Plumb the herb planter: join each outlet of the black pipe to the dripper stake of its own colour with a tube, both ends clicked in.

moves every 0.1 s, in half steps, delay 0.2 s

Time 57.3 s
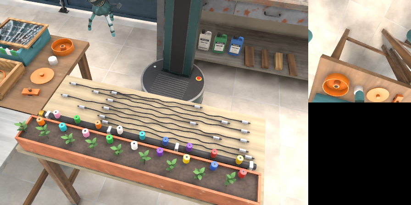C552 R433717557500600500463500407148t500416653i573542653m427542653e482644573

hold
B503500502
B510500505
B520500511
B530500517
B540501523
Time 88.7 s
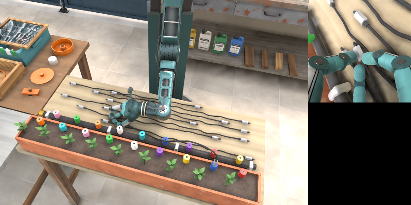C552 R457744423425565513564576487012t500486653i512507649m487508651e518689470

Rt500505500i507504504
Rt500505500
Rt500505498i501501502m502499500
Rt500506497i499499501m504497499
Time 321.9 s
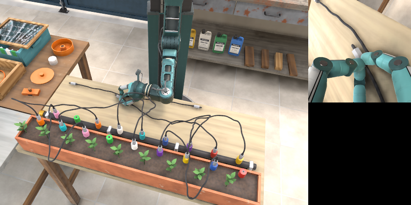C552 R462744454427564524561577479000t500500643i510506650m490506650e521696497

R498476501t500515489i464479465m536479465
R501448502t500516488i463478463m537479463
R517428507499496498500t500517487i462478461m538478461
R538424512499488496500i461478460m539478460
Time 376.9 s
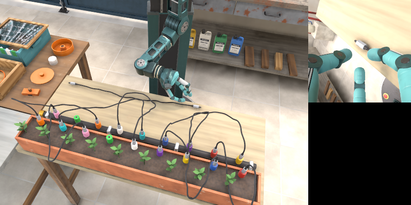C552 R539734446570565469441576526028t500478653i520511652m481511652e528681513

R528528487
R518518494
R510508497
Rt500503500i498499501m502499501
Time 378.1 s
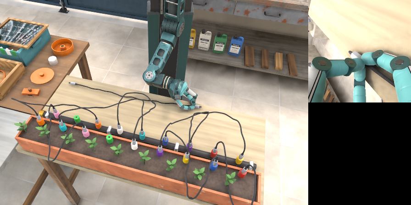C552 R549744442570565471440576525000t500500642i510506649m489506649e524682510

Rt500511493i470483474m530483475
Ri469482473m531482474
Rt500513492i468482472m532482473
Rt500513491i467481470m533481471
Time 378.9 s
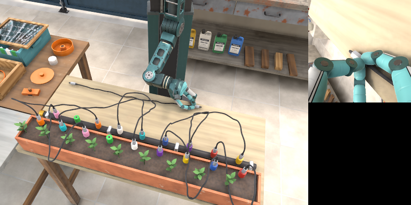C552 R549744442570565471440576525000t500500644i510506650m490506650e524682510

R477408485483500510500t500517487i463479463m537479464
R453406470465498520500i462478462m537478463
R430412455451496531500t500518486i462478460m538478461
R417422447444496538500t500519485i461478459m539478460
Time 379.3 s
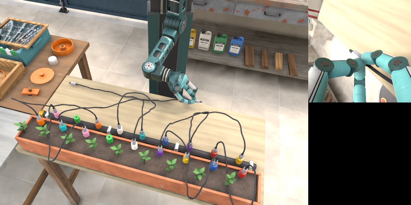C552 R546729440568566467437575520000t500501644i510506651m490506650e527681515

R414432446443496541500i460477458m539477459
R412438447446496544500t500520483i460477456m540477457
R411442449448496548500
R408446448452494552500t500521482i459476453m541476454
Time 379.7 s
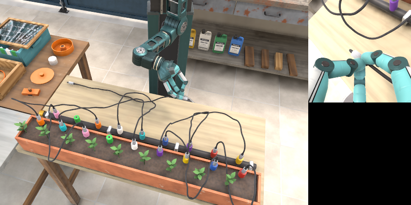C552 R529712429550565443418556491000t500501644i510506651m490506651e526681512

R405450448456494555500
R403454444461494558500t500522481i458476451m542476452
R402460443466494559500
R400470437474490563500t500523480i457475449m543475450
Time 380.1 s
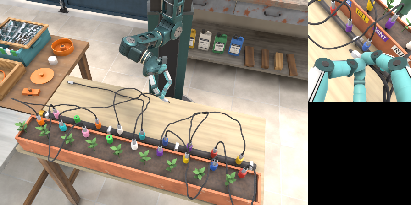C552 R508700418529556423404514474000t500501644i510506651m490506651e520682504

R401482431482488567500t500524479i457475448m543475449
R406492428492484567500t500524478i456475446m543475447
R413498425502482568500
R420506424513480565500
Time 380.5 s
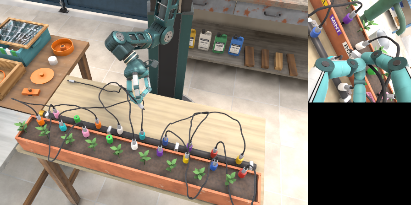C552 R485693404511549414412464469000t500502644i510506651m490506651e508679492

R429512426520478562500
R443520438526478553500
R457526455528482542500
R476536473524490527500
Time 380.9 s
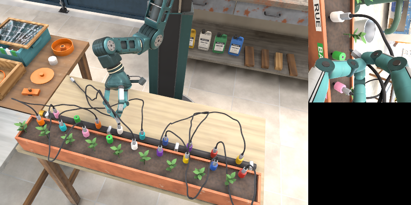C552 R467694388499558418444432453000t500502644i510506651m490506651e497672475

R490540490515496514500
R497528500506498505500
hold
hold
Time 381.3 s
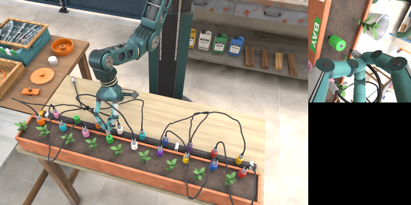C552 R460702382493570429465431437000t500502644i510506651m490506651e494666465

hold
hold
hold
hold
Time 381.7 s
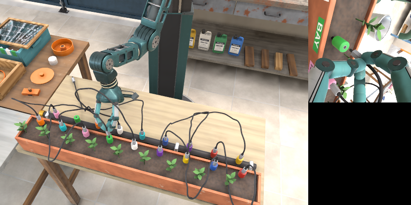C552 R460703382492570429465432436000t500502644i510506651m490506651e494666465

R501508502504500505500
R501514502504500509500
R501516502503500508500
R503514500
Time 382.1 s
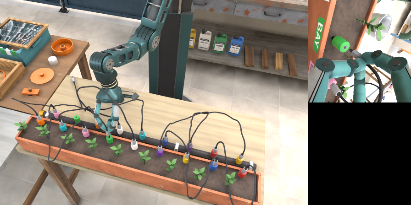C552 R460703382492571430466432435000t500502644i510506651m490506651e494666465

R501514502
R500512503
R500514503
R500518503
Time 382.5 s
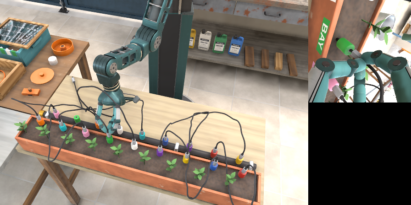C552 R460707382489571431469431434000t500502643i510506651m490506651e496666465

R502522503
R502524503
R502528506
R502532506
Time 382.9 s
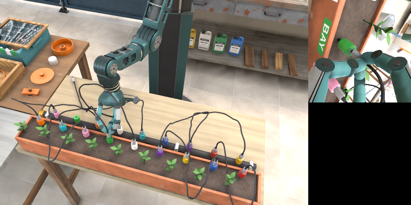C552 R460708382489570430469430435000t500502643i510506651m490506651e496667466

R502536506
R502538506
R502532503
R502532506
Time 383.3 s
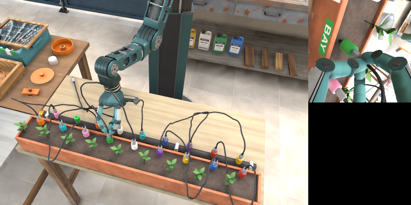C552 R460709383488569429469429436001t500503643i510506651m490506651e496668467

hold
hold
R502514503506500498500t500519484i458476453m541476454
R500502500502500499500t500505497i472484477m528484477
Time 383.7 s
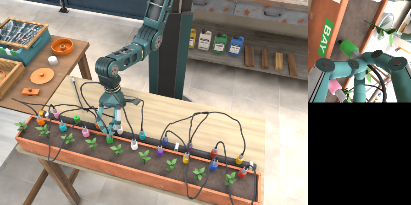C552 R460709383488569428470429437001t500503643i510506651m490506651e496668467

R501498502t500483507i499499497m501499497
R501496509t500474509i509505501m490506501
R504488532i511506502m488507502
R507480557498500501500t500488504i510506502
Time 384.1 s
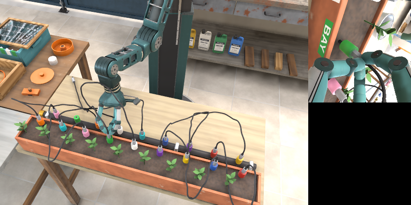C552 R460709383489569428469429437003t500496646i511506651m489506650e497668467

R509472577495502504500i504502501m496502501
R511468593491502504500
R514468608485502506500m501499500
R519466618480502510500
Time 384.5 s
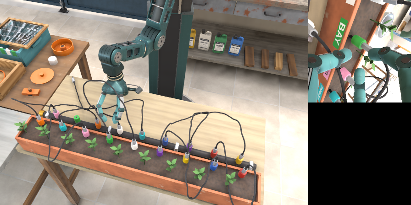C552 R462704396487567427470427438031t500477652i521512653m479512652e500673476

R517460626478504514500
R511454631479504515500
R496456631489508523500
R477466628504512532500
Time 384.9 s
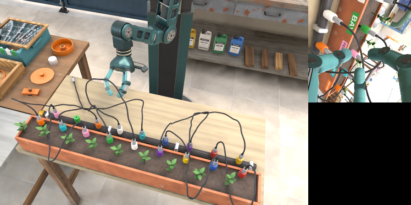C552 R466696422480555419475417450030t500477653i520512653m480511652e513681497

R448492612525510538500
R423516591547506540500
R407534565560502535500
R401542544567500528500
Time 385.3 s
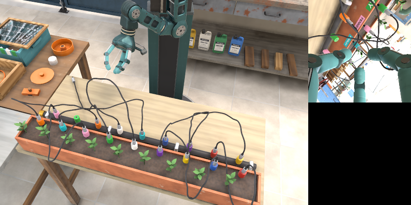C552 R458691448462556426492418443030t500477653i520512653m480511652e526681509

R404544531570498521500
R412540522571496515500
R421534518573496512500
R427528516575494508500
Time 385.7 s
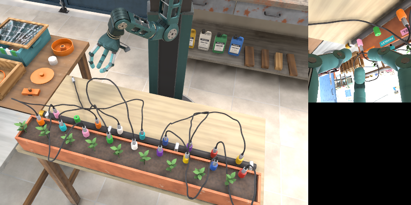C552 R438700459452577458505454411030t500477653i520512653m480511652e516681502

R435522513572490504500
R441518511571488503500
R447516512572484500500
R451512511570482498500
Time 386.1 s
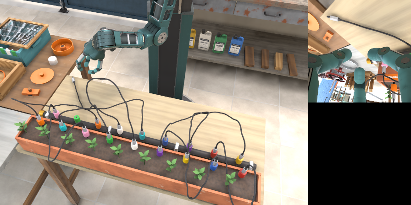C552 R423706464450587500512506401030t500477653i520512653m480511652e503678490

R458510511566478496500
R463508510564476493500
R468506511557478490500
R473506507550480491500
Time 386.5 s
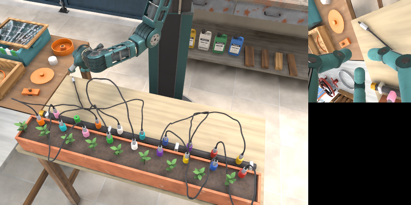C552 R413709468450579536527553420030t500477653i520512653m480511652e495673480

R480506507540484493500
R486504505530488493500
R492502503516492495500
hold
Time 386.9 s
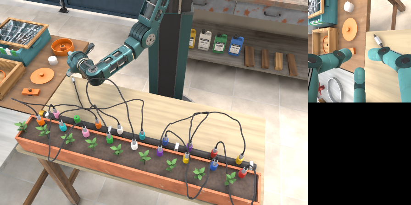C552 R408710471449566555540575447030t500477653i520512653m480511652e490669475

hold
hold
hold
R502510499e500508500
R502524499e500524500
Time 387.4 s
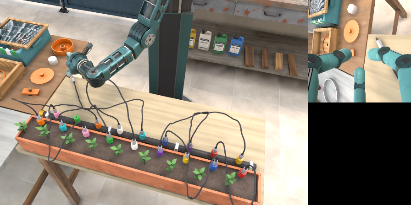C552 R407710471449564557543576452030t500477653i520512653m480511652e490669474

R500538500e500538500
R500550500e499542498
R500552500e498540497
R500546500e499540498
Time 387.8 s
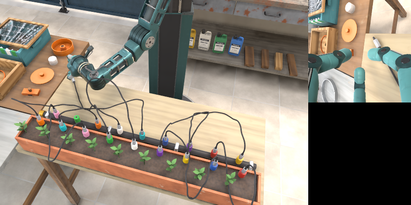C552 R407715471449565557543576452030t500477653i520512653m480511652e490673474

R500540500e500540500
R500538500e500540500
R500538500e500540500
R500534500e501542502
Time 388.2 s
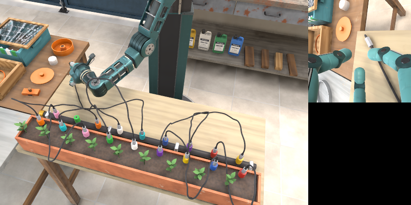C552 R407725471449564557543576452030t500477653i520512653m480511652e489682474

R500522500e502540503
hold
hold
hold
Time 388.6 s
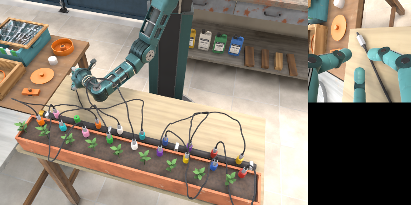C552 R407732471449565557543576452030t500477653i520512653m480511652e490691474

hold
hold
R482522523500492500500
R466544545499486498500
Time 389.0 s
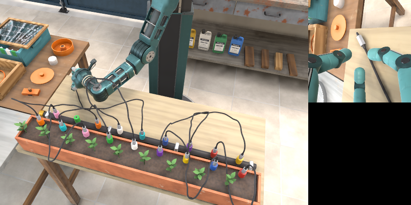C552 R407732471449565557543576452030t500477653i520512653m480511652e490691474

R464548546
R469538535
R476528522
R485520513
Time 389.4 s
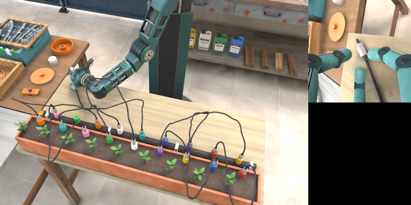C552 R401740479446565553546576454030t500477653i520512653m480511652e489692478

R492510506
Rt500503500i498499500m502499500
Rt500504498i496498498m504497498
Rt500513494i485491492m516491492
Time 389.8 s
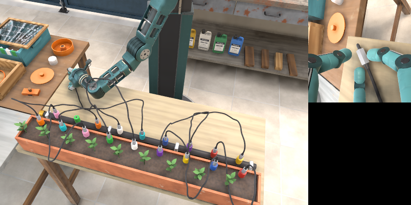C552 R398743481446565553546576454028t500477653i519511652m481511652e485690478

R500504500t500525486i470483479m530483479
R500504500t500526484i469482475m531482475
Rt500516490
Rt500510495i470483476m530483475
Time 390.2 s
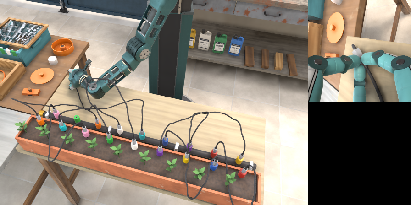C552 R398744481446565553546576454002t500497643i510506648m489506648e485690478

R500502500i469482474m531482473
Rt500511493i468482472m532482471
Rt500512492i467481470m533481470
Rt500513491i466480469m534480468
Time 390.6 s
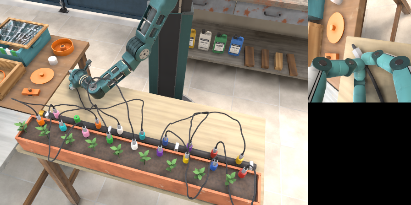C552 R398744481446565553546576454000t500500643i510506649m490506650e484690478

Rt500514491i465480468m535480467
Rt500515489i464479465m536479465
Rt500516488i463479464m537479463
Rt500517488i463478463m537478462
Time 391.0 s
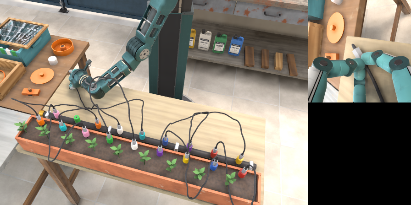C552 R398744481446565553546576454000t500500643i510506650m490506650e484690478

Rt500517487i462478462m538478461
Rt500518486i461478460m539478459
Rt500519485i461477458m539477458
Rt500519485i460477457m540477456
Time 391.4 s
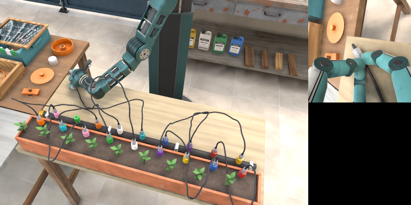C552 R398744481446565553546576454000t500500643i510506650m490506651e484690478

R501494502t500520484i460477455m541477455
R501476502t500520483i459476454m541476453
R498452501t500521483i458476453m542476452
R499432498497500500500t500521482i458476452m542476451
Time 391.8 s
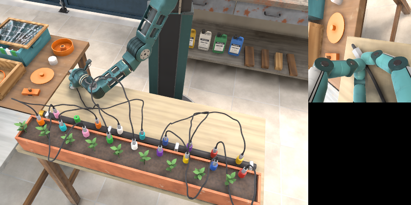C552 R398743481446565553546576454000t500501643i510506650m490506651e485691478

R500430493483504497500t500522481i458475450m543475449
R498438487461510491500i457475448m543475447
R498454477448514483500t500522480
R499468461442514478500
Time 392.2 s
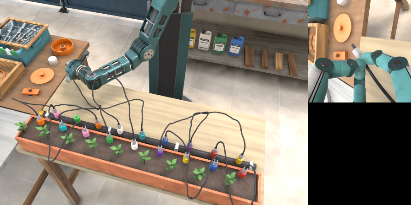C552 R398730480448571548546570446000t500502643i510506651m490506651e489694482

R504478450441510473500
R507484445443506470500
R512488442444500467500
R515488439443496465500
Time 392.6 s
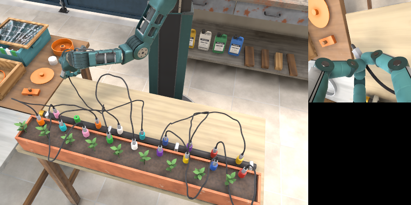C552 R399724470465592516549532419000t500502643i510506651m490506651e483691481

R519488437443492465500
R522486435443490465500
R528486430441488466500
R532486425442488468500
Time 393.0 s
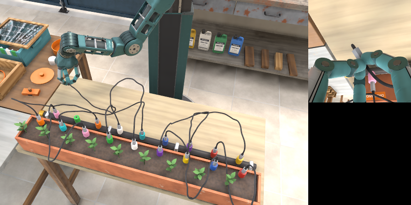C552 R403721456489596474554483418000t500502643i510506651m490506651e475686483

R534490418444490471500
R537496409448494473500
R536504407462496478500
R530508412479500488500
